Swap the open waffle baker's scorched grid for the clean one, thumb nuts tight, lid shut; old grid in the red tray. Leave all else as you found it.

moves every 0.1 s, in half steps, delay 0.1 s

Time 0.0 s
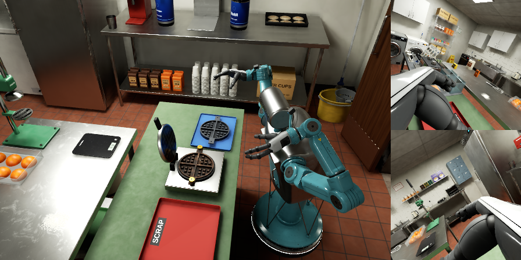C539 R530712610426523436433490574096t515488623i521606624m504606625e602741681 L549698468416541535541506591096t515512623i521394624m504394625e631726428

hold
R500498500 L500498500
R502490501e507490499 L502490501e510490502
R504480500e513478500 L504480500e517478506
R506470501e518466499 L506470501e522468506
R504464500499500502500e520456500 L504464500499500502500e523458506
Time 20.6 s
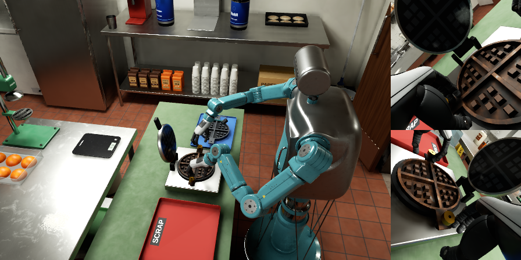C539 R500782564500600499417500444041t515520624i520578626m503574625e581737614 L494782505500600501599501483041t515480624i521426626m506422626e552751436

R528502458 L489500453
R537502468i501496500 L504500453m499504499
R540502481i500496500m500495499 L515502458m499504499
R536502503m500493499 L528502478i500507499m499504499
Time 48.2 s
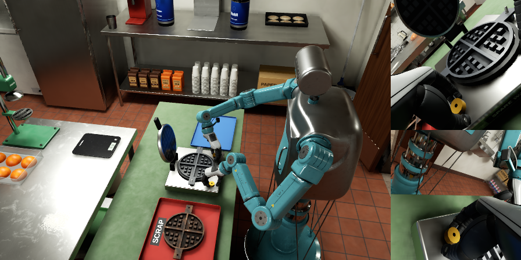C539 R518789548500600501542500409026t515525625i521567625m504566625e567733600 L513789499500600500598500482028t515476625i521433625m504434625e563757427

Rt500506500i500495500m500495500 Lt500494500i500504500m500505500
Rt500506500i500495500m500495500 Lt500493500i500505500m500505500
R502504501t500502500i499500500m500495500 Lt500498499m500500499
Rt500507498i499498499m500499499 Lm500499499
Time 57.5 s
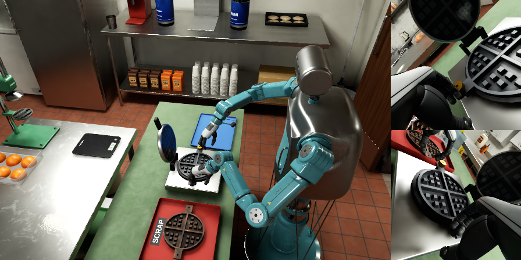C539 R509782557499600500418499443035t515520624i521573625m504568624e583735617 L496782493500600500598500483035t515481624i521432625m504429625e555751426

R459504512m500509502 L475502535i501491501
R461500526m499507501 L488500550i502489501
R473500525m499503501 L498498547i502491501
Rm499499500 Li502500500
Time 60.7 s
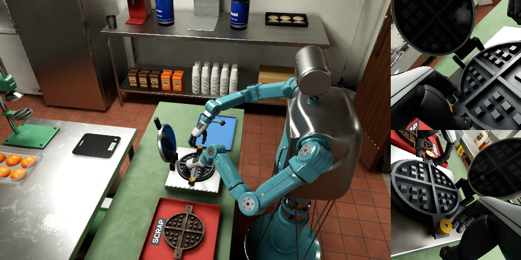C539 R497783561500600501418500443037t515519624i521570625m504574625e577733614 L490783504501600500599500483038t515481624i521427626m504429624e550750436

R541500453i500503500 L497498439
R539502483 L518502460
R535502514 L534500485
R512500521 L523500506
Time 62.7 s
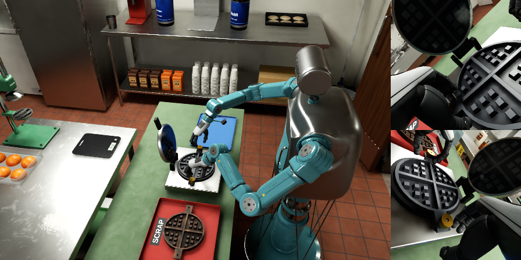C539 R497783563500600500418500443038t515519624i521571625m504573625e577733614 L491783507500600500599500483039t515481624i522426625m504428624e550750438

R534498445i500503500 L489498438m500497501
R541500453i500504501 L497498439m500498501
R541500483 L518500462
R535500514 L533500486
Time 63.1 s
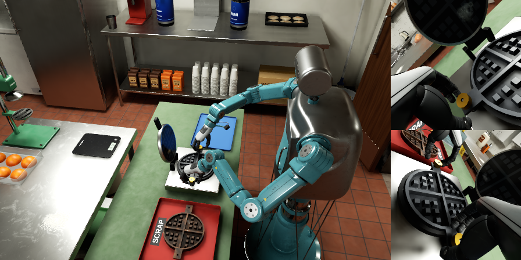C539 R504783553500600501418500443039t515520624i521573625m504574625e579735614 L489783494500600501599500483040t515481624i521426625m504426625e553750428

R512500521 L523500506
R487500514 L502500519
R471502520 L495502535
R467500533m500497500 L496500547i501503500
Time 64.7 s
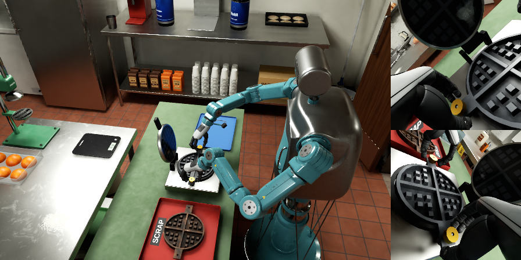C539 R499783558500600501418500443039t515520624i521573625m504574625e577734613 L489783501500600500599500483040t515481624i521426625m504426625e551750435

hold
R500500500
Rt500503500i500497500m500498500 Lt500498500i500503500m500503500
Rt500505500i500495500m500496500 Lt500496500i500505500m500505500
Rt500505500i500495500m500496500 Lm500505500
Rt500505500i500495500m500496500 Lt500496500i500505500m500505500
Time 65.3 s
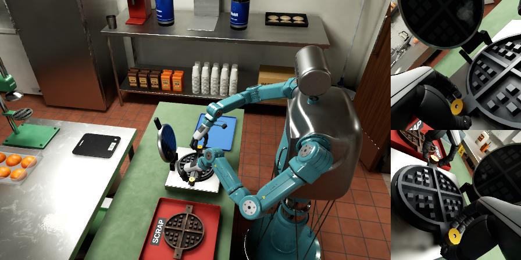C539 R499783558500600501418500443031t515524624i521569625m504570625e577734613 L488783501500600500599500483033t515478624i521430625m504430625e551750435

Rt500504500i500495500m500496500 Lt500497500i500505500m500505500
Rt500504500i500495500m500496500 Lt500497500i500505500m500505500
Rt500504500i500499500m500496500 Lt500497500i500505500m500503500
Rt500504500m500496500 Lt500497501i499500500m500500499
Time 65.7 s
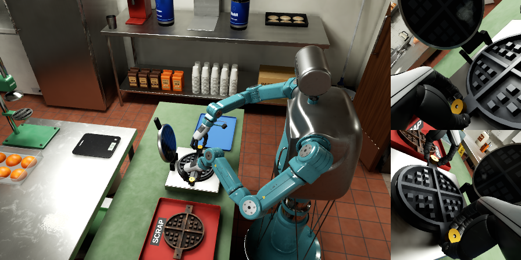C539 R499783558500600501418500443023t515528624i522566626m504566625e577734613 L488783501500600500599500483025t515475624i521435626m504434626e551750435

Rt500499500m500498500 Lt500496500i500499499
Rt500505499i499494499 Lt500496500
Rt500509497i499491498m500498499 Lt500494500
Ri499493498 L500500500t500497499i500502500
Rt501509498i500493498m501497499 Lt500493498i499506499m500503499
Lt501488496i499509498m500505498
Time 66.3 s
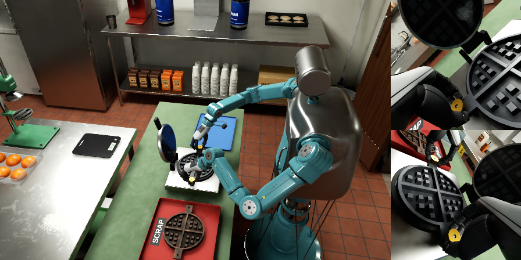C539 R499783558500600501418500443020t515530624i521565625m504565625e577734613 L489783501500600500599500483022t515471624i521434625m504433625e551750435

R500500500500504500500 L500500500500504500500t501487496
R500500500500528500500 L500500500500528500500t501487496i500509498m500505499
R498500499500556500500 L500500500500554500500t500492498i500506499m500503500
R498500499500568500500 L500500500500568500500e486470454
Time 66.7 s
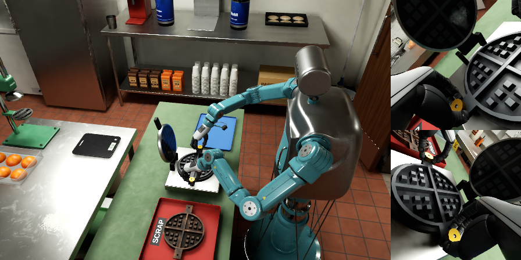C539 R499783558500600501408500461020t513529624i522565625m505565625e578736612 L489783500500600500593500464020t517470624i521435625m504435625e550748431

R498500499500570500500t503510497i499492498 L500500500500570500500m501503499
R498500499500572500500t505512497e489522466 L499500497500570500500t498491497m501504498
R498500499500568500500t507513496i499491497m500496498 L497498497500564500500t497490497m501504498
R498500499500542500500t508513496 L497498497500540500500t496489497i500505498m500504498
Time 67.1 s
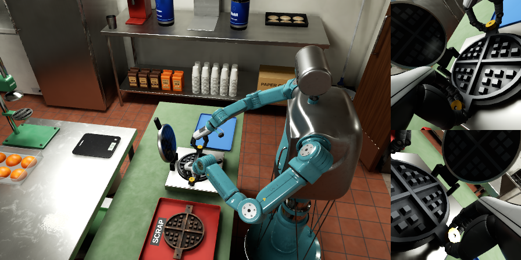C539 R498783558500600500401500511020t511530624i522564625m505565625e576741605 L489784501500600500564500423017t520468623i521437625m504435625e547742424

Rt509514496 Lt494490497i500506498
R500500500502504501500i498492498 Lt493490497m500504499
L496498498500500500500
R499500502500500500500
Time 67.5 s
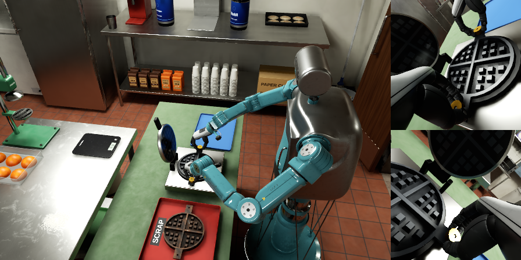C539 R498783557500600501402500518019t515530624i522563625m505565625e576742603 L489783501500600500559500419016t520467623i521438624m504435625e546741424

Lt492491497m501505498
hold
R499500502500506500500
R499500502500530500500 Lt491491497i499504499
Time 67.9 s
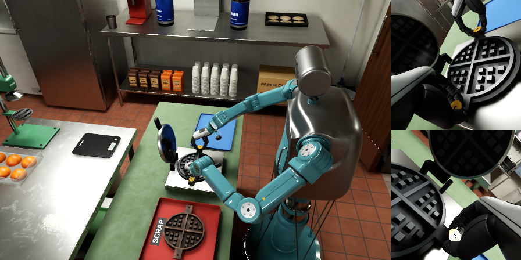C539 R498783557500600500402500519019t516530624i522563625m505565625e576742603 L489783501500600500559500419015t520467624i521438624m504435625e546741424

R499500502501554498500
R498500504501568498500
R500500504503572499500
R499500506502572501500t506512497i499494498m499493498
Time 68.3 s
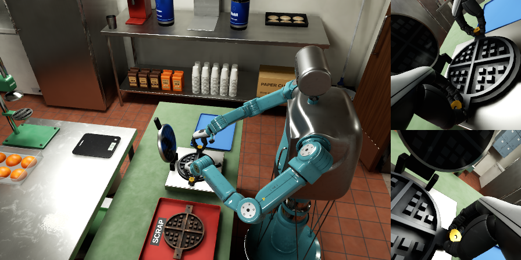C539 R498783557500600500419500559019t514530624i522562625m505567625e572745592 L489783501501600500559500419016t519467624i521438625m504435625e546741424

R501500507502568501500e474498442
R503500508503544499500
R506500507502518496500t501510497i499494498m501491497
R507500508501506498500
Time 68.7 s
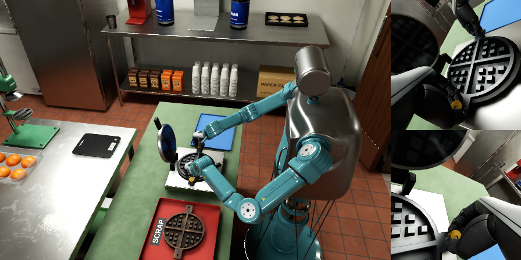C539 R497783557500600500442500581015t519534623i522560625m503567625e568745583 L489783501501600500559500419016t519468624i521438625m504435625e546741424

Rt499509498m501490497
hold
R502500501500500500500t499510497 L502500501500500500500
Rm500489496
hold
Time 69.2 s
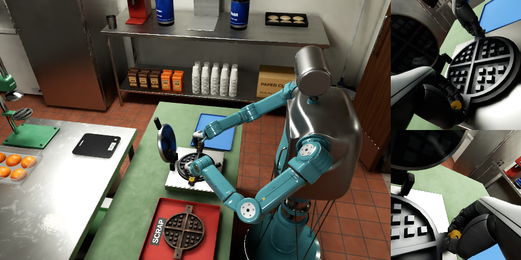C539 R497783556499600500442500582014t518533624i522559624m504566626e568745583 L490784501501600501559500419015t518467624i521440624m504434625e546741424

hold
Lt493491497i501500500m501507498
R500500500500500500500 L500500500500500500500
hold
Rt499510497i499496499 Lt495492497i499502499m500505498
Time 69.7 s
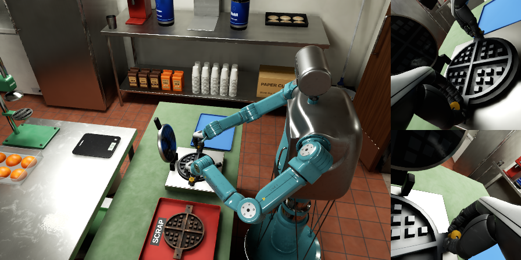C539 R497783556498600500442499582014t518533624i522559624m503566626e568745583 L490784501501600501558500419014t515467623i521441624m505435625e546741424

hold
hold
R505500504501500498500t499506499i500498500m501494498 L492498494t498496499i501500500m500503499
R509500509502500496500t500501500i500500499m500499500 L488498492497498501500t500499500i501499500m500501500
Rt500499500i500501500m500501500 L488498492t499501500i500498501m500499500
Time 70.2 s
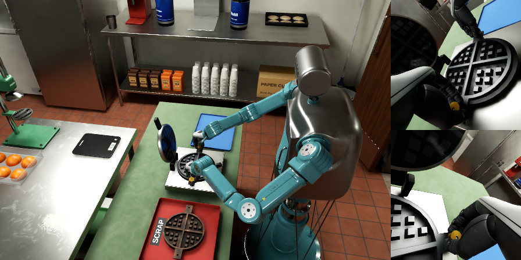C539 R497783557499600500442499582016t518533624i522559625m503567626e568745583 L490784501501600501558500419015t517468624i521443623m505434625e546741424

R507500508t500499500i499501500m500501500 L492496494t498501500i500497501m500499500
R506492507t499498500i499502500m500502500 L494486495t497502500i500497501m500498500
R505482509t499497499i499502499m500502499 L493472497499500502500t497502500i500497500m500498500
R505472513t498490499i499509499m500507499 L492458503499502506500t498509500i500490500m500492500
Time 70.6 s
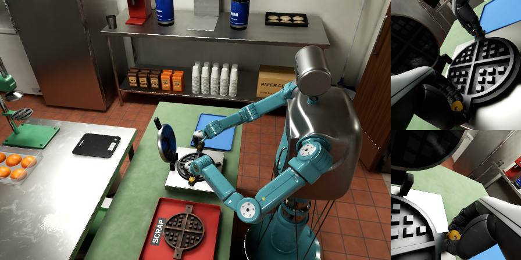C539 R498781558500600500442500582023t518528624i522564625m503569626e568744584 L489781501501600500558500419022t516472624i522437625m505432625e545740424

R503468517t497488500i499513500m500508500 L493452510499506511500t498511499i499486500
R502474519503492503500m501505500 L492450516499514517500t500509500i500489501m499495500
R503478521507484508500t499496501i500505501m501501500 L491448520498522523500
R504482524508480510500 L489446524498524528500t501501501
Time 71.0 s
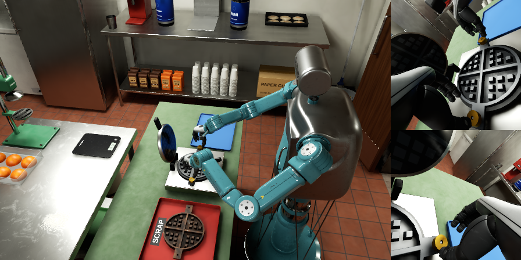C539 R498775562497600503438496578043t515518624i521576625m504576625e569743589 L487770504488599500549506413042t515482624i521425625m504425625e543737424

R505484528508478512500 L488444525498524528500
R503484532508478512500 L487442527498524528500
R504484535508478512500 L487440527498526528500
R504482535508478512500 L486442525498526528500
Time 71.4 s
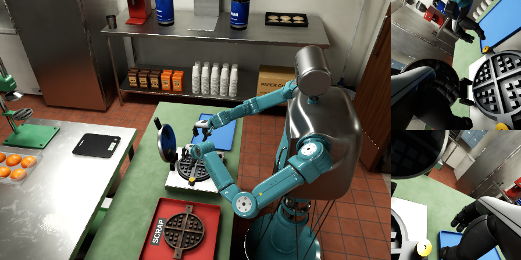C539 R499772569487599507427485567042t516518625i521575626m504575625e574743600 L483757509468595503530513406042t515482625i521425625m504425625e540733425

R506482536507478514500e531486556 L486442525498524528500
R504482535507480514500 L482442529496524527500
R504484535508480512500 L474438532496522527500
R503484532508478512500 L464432541494520528500
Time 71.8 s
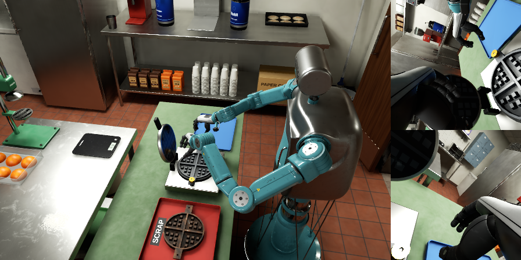C539 R499768576476596510419474553042t516518625i521575626m504575625e581740611 L478744516450586508510515402042t515482625i521425625m504425625e536727429

R501484531508480512500 L456424548492518527500
R501484531508482512500 L452422553490518526500
R500486529507482510500 L449424554489518528500
R498486528505482509500 L448426551489518528500
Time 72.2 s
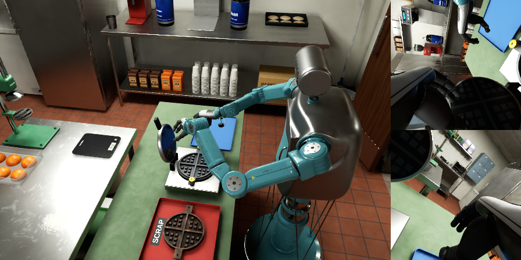C539 R499764583466593511415464540042t516518625i521575626m504575625e588737619 L467728527435575510494508401042t515482625i521425625m504425625e529716441

R498486528505484509500 L447432548490518526500
R498486528507484510500 L443456542493514521500
R496486527506482511500 L443484533495508515500
R495486526506482511500 L449510520
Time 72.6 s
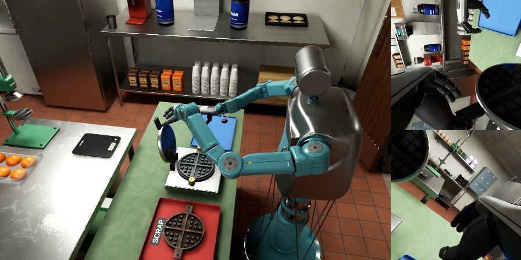C539 R498761588458590510414457527042t516518625i521575626m504575625e595733626 L455718536425565513483500401042t515482625i521425625m504425625e527706454

R496486527506482511500 L460524510500500504500
R496488522505486509500 L474524504
R498492514504490506500 L486516502
R498496508503494503500 L491508500500500500500
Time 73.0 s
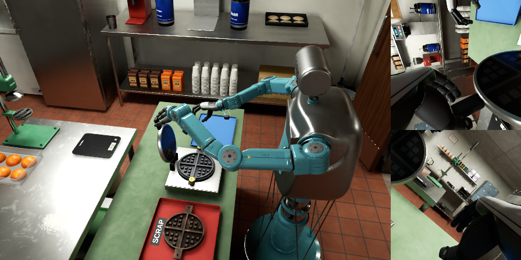C539 R497758593451587509415450516042t516518625i521575626m504575625e600729630 L449722537424564513483500402042t515482625i521425625m504425625e528706459

hold
hold
hold
Lt506484500i500509501m500495500
L500500500t505481500i500519496
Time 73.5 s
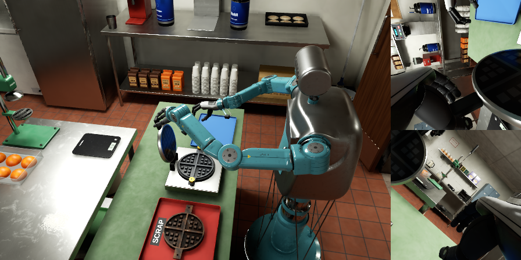C539 R497758593451586509415450515042t516518625i521575626m504575625e600729630 L448722537424564513483500402041t515481625i521425625m504424625e528706460

Lt505480499i500519495
Lt504477496i500518494
Lt505470492i500518493
hold
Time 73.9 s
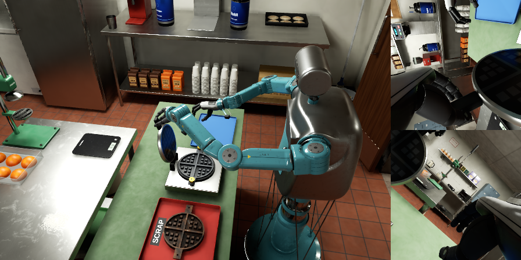C539 R497758593451586509415450515042t516518625i521575626m504575625e600729630 L448722537424564513483500401030t519472627i523435625m504420625e528706460

Lt503470491
Lt502470491i497518493
Lt501470491
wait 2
L509502504
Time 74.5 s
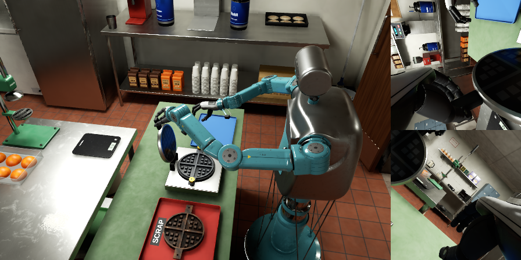C539 R497758593451586509415450515042t516518625i521575626m504575625e600729630 L448721537424564513483500401029t520471627i525434625m504420625e528706459

L516500503501502498500
L525500503
L532498502500504496500
R502500501 L554496498499504493500
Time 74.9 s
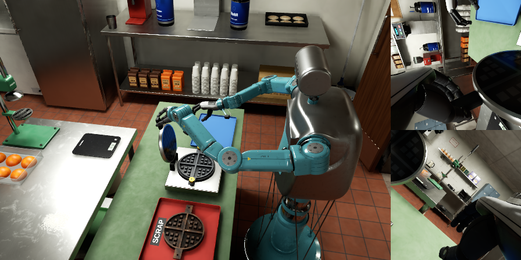C539 R497758593451586509415450515042t516518625i521575626m504575625e600729630 L452721536425564513483500401029t519470627i525434625m504420625e527707456

L575496495499502493500
L595502491500502491500e502520444
L607508488498504490500
L610518487499504488500
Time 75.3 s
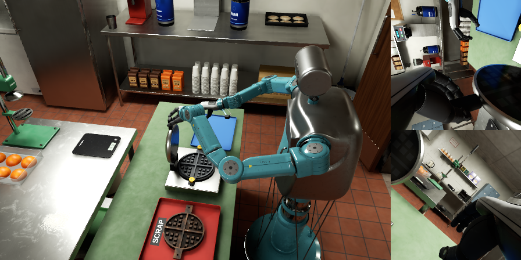C539 R497758593450586509415450515042t516518625i521575626m504575625e601729630 L470720533428568513483500401029t518470627i525434625m504420625e528711444

L609526488499502488500
L604536489497502488500
L602546490497502488500
L597556490499502488500
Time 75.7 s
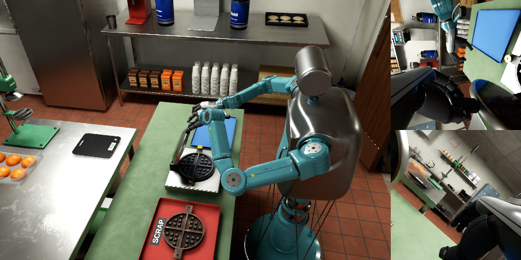C539 R497758593451586509415450515042t516518625i521575626m504575625e601729630 L492726529432573511483500401029t518471627i525434625m504420625e530718436

L591562489499502488500
L583570492499502488500
L576576493498502490500
L569584494500502491500
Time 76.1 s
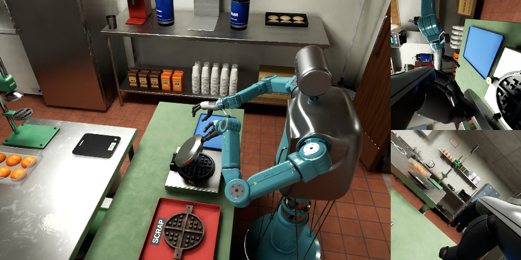C539 R497758593451586509415450515042t516518625i521575626m504575625e601729630 L510741526437577510483500401029t518471627i525434625m504420625e535727431

L562588495501502489500
L553592496501502489500
L545592499500502491500
L535582501500502491500
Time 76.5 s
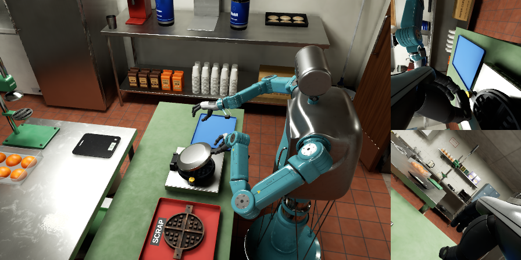C539 R497758593451586509415450515042t516518625i521575626m504575625e601729630 L521761524442581510483500401029t519471627i525434625m504420625e543738427

L526570501
L519548502500502496500
L514530504500502496500
L509520504
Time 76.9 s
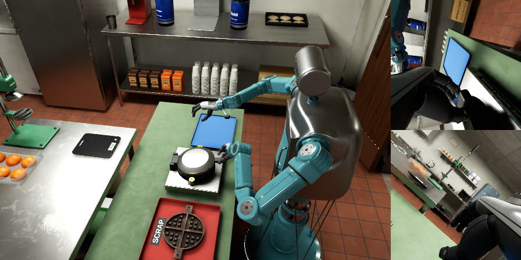C539 R497758593451587509415450515042t516518625i521575626m504575625e600729630 L524773523445583509483499401029t518471627i525434625m504420625e548743425

L509516504
L508512506
L508508506502502496500
L506504505
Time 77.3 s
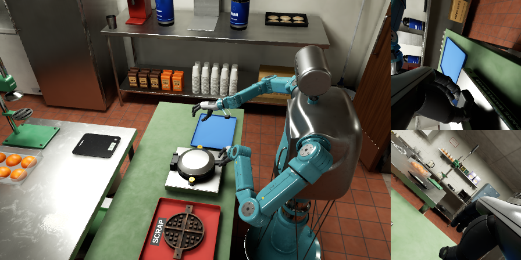C539 R497758593451587509415450515042t516518625i521575626m504575625e600729630 L525777523446584509483499401029t518471627i525434625m504420625e549745425

L506504505
L506504505
L506502505
L506502505
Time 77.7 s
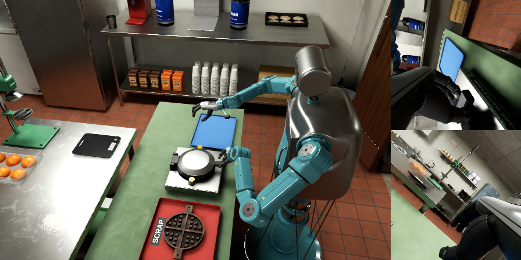C539 R497758593451587509415450515042t516518625i521575626m504575625e600729630 L525779523446584509483499401029t518470627i525434625m504420625e550745425

L506502505
L506502505
L506502505502502496500
L506502505
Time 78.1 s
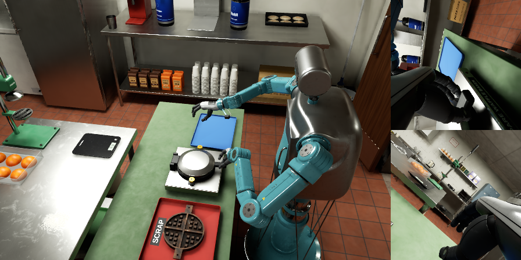C539 R497758593451587509415450515042t516518625i521575626m504575625e600729630 L525780523447584509483499401029t518470627i525434625m504420625e550746425

L506500505
L506500505
L506502505
L506504505
